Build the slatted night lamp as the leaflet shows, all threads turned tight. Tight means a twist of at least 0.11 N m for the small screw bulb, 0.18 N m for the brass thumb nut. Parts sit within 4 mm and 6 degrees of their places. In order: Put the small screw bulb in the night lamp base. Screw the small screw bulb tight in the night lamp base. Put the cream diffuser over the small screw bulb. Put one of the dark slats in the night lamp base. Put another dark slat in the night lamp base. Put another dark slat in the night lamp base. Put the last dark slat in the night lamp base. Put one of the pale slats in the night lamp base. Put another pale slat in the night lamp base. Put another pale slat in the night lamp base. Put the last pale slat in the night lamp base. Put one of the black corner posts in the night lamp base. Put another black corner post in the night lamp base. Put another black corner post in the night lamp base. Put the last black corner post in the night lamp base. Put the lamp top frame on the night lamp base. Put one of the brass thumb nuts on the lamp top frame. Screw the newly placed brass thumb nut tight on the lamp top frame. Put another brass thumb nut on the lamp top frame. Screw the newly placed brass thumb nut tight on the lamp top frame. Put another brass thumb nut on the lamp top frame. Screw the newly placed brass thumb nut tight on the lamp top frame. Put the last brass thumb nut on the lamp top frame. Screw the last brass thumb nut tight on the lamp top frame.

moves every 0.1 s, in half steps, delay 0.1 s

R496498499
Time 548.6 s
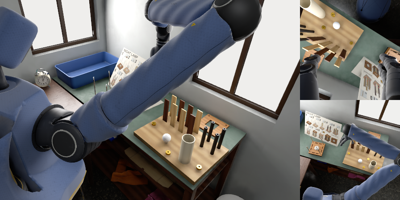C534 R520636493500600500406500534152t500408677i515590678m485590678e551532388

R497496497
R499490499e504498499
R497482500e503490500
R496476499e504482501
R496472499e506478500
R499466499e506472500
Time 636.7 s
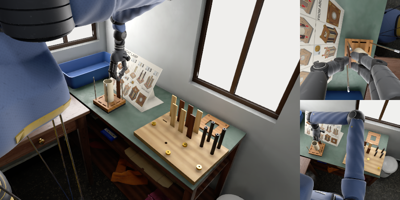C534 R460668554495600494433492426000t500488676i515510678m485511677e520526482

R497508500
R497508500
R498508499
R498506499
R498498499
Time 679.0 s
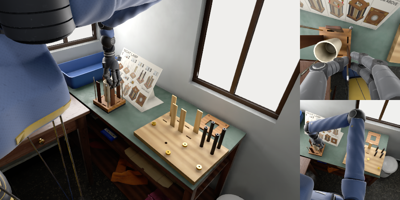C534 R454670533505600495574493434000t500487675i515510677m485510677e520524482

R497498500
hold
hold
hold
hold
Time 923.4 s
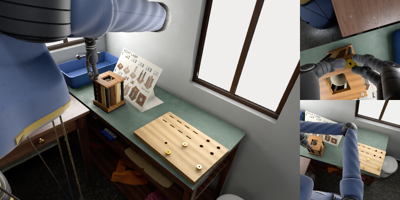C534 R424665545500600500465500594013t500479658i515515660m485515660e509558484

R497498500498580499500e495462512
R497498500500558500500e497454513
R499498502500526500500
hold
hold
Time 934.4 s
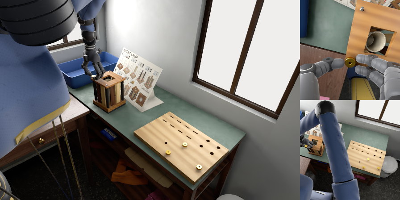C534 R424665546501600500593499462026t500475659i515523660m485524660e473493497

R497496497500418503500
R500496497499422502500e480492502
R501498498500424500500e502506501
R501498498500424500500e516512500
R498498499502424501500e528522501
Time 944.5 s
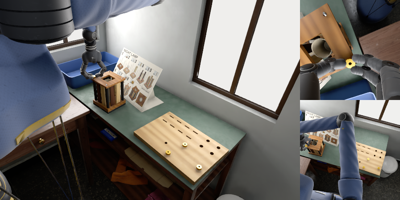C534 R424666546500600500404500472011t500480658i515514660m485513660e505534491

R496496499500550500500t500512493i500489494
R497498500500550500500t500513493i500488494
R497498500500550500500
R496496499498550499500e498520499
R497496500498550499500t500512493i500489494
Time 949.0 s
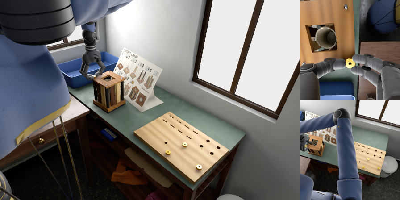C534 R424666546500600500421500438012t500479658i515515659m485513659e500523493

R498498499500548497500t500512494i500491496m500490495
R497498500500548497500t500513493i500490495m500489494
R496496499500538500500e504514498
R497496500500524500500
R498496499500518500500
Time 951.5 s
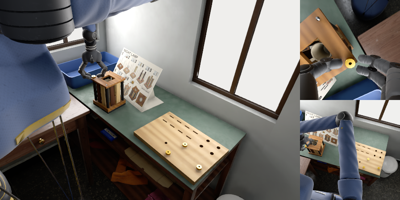C534 R424666546500600500402500483033t500471658i515528660m485526660e503530491

R500450497
R518432479500492500500
R541426456500482500500e553436472
R566458432500472500500
R583498416498464499500
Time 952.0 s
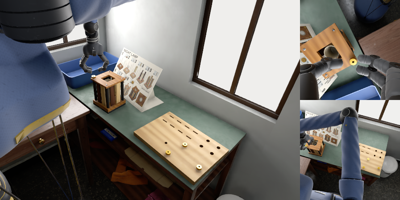C534 R430652540500600501404500474032t500472659i515527660m485526660e510520488

R592524405498460499500
R589526408499460502500e587492438
R589528408497460500500e584490435
R587526408498462499500e576496436
R587524408498462499500e578496430
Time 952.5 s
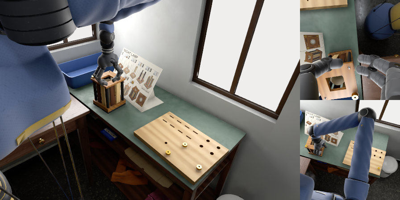C534 R455658515500600500420500440032t500472659i515527660m485526660e533516472

R585524410500462500500e578496424
R587528408500460500500e577498419
R588528407498460499500e576502415
R588526407498462499500e571502411
R587526408498462499500e565504408
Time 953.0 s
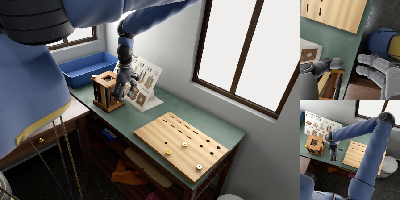C534 R479666490500600500447500415032t500472659i515527660m485526660e554515452

R587526408498460499500e566502401
R587524411500460500500e563500396
R587524411500462500500e558500392
R587528408500462500500e554508385
R588526410501462498500e549504381
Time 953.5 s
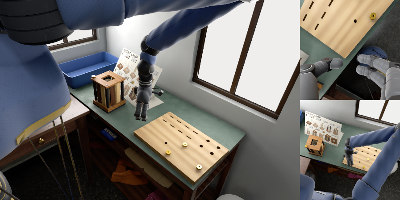C534 R504674465500600500482500402032t500472659i515527660m485526660e571515425

R587526408500460500500
R587530411498460499500
R583540413500460497500
R562560434501470498500e521544410
R542582457500484500500e513564448
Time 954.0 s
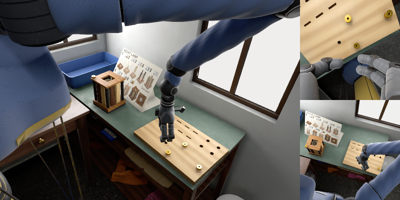C534 R529686440500600501521501402032t500472659i515527660m485526660e583520388

R521578479498494499500e508570472
R505558494e504566477
R497530497e503544479
R497506497501500498500
R497496500
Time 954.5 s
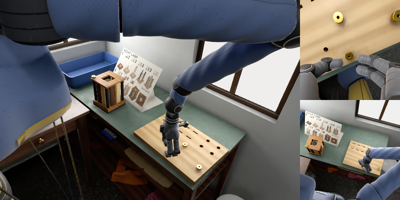C534 R532700437500600500523500403032t500472659i515527660m485526660e584533384

hold
hold
hold
hold
R496496502
hold
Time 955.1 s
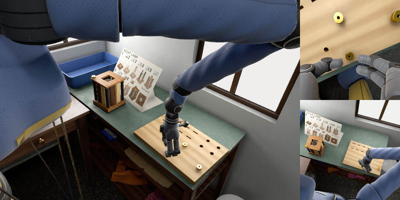C534 R532700437500600500523500403032t500472659i515527660m485526660e584533384

hold
hold
R502516504500498500500e502528483
R506534508e502550473
R505540504e501556472
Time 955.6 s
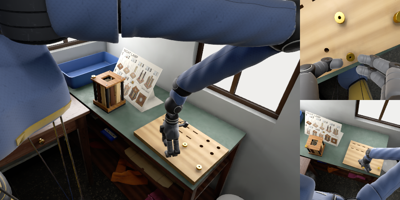C534 R533702437500600500524500403032t500472659i515527660m485526660e584535383

R502534501502500501500e498550472
R500518500e498530477
hold
hold
hold
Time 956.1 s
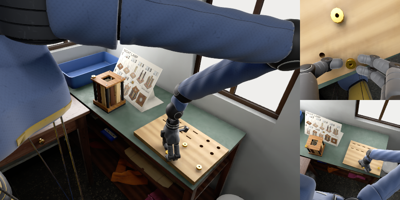C534 R533709438500600500524500403032t500472659i515527660m485526660e583545378

R497498500t500504500i500496500m500496500
Ri500495500m500495500
Rt500504500m500495500
Rt500503500i500495500m500495500
Rt500503499i500495500m500495500
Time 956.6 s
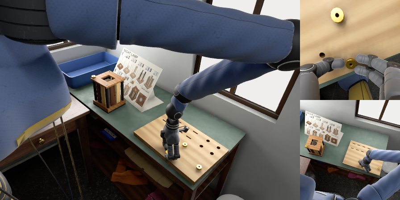C534 R533709438499600500524500403023t500476659i515522660m485522660e583545378

Rt500503499i500495500m500495500
Rt500503500i500495500m500499500
Rt500498500i500495500m500501500
Rt500500499i500500499m500498499
Rt500503498i500499499m500495498
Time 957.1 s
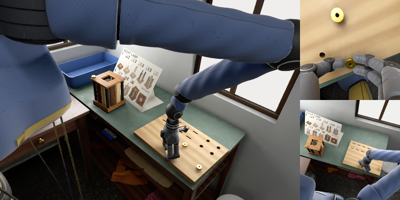C534 R533709438499600500524500403018t500477659i515516660m485519660e583545378

R496496499t500505498
R496486499t500503499m500497499e499504489
R496476499t500503499i500498499m500497499e503498479
R497472497t500504499i500497499m500496499e501502474
R498476499498500499500t500505498m500495498e502506473
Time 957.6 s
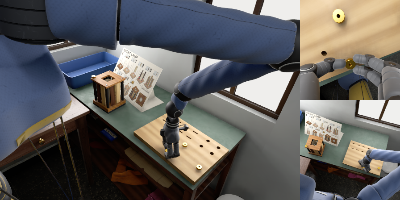C534 R533706438499600500524501403016t500479658i515516659m485518660e583545376

Ri500497499e500508484
R497494500t500505498i500496499m500494498
hold
hold
hold
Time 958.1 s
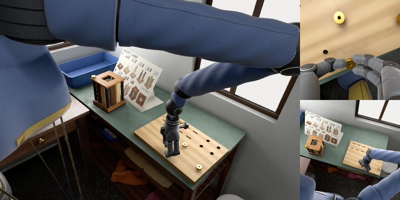C534 R533704438500600500524500403014t500479658i515515660m485517661e584545373

hold
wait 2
R497470497e502502467
R495440503e503508442
R482414521500496500500e501498464
R466404542500488500500t500506497m500494497e502478513
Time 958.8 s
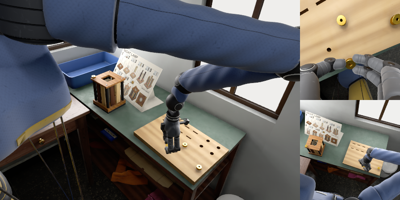C534 R532693439500600500525500403014t500479658i515515660m485517661e584546366

R450416573498474499500i500496498e500472574
R435438594498462499500t500507497m500493497e493480613
R424452606498458499500e486486630
R425464607499460502500t500507497i500495497m500492496e475490634
R423468605499460502500e471486633
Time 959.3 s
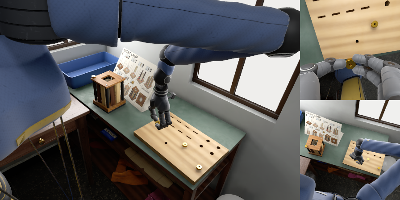C534 R515677464500600500555500416014t500480658i515515659m485517660e581540395

R426470602500460500500e463490626
R426470602501462498500i500496498m500494497e460490618
R423468605500462500500t500505498i500497499m500494498e451484622
R425470607500460500500m500495498e447486615
R426472605502462501500m500494498e446484604
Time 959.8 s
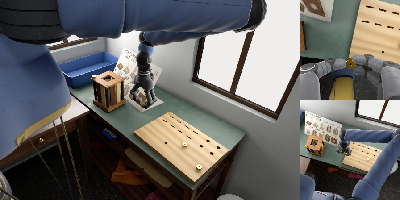C534 R496670492500600499581499442014t500480658i515515659m485517660e568536430

R425470607502462501500t500506498i500496498m500494497e437484604
R426470602501460498500i500495498m500493497e433486600
R426468602503460500500t500507497e431484593
R427472601502462501500e428482591
R427468604500462500500e420480587
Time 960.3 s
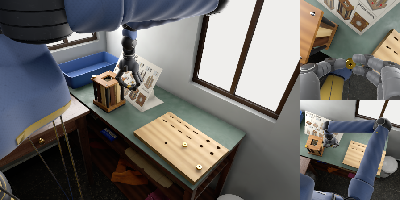C534 R478663519500600499596500472013t500480659i515515660m485517660e553532453

R427468604501462498500e417482584
R428470602503464500500e414464579
R429478595502464501500e412470572
R430472600503462500500e406470570
R428482599501462498500e400488567
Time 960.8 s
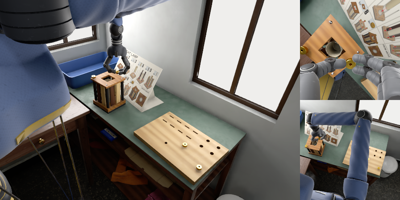C534 R459656547500600499600500508013t500480659i515515660m485517660e529523476

R432498595503464500500e401502560
R436526584502466501500
R460540556502480501500
R481544526503492500500
R496528505
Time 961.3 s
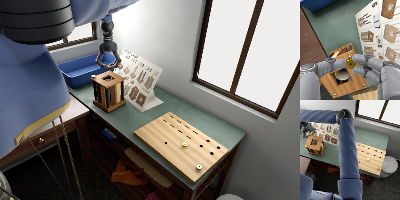C534 R444661568500600498594501535013t500480659i515515660m485517660e504525491

R501510496
hold
Rt500506497i500496498
Rm500494497
R498502499t500505497
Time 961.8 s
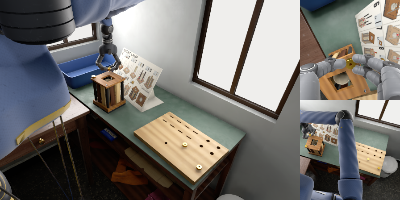C534 R444663568500600500594500535013t500480659i515515660m485517660e503527492

R498504496t500505498i500497499m500495498
R498504496500504500500t500504498
R500502497500508500500
R498500499500526500500
R498500499500550500500
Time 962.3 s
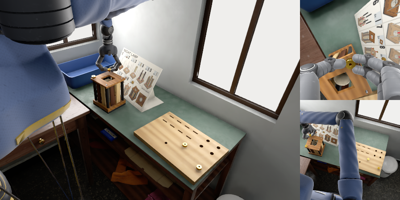C534 R444664568500600500597500526014t500479659i515515660m485517661e504529491

R498500499498562499500i500497498
R497502500498564499500
R497500500500566500500
R498500499501566498500
R498502499500566497500
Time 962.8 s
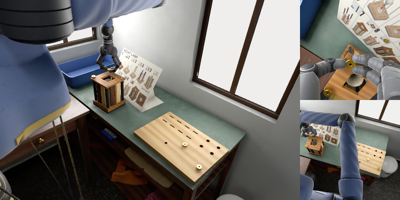C534 R444665568500600500596500472014t500479658i515515659m485517661e506535490

R497500500500564500500
R498500499500564500500
R498500499500564500500
R497502500498564499500
R498502499498566499500
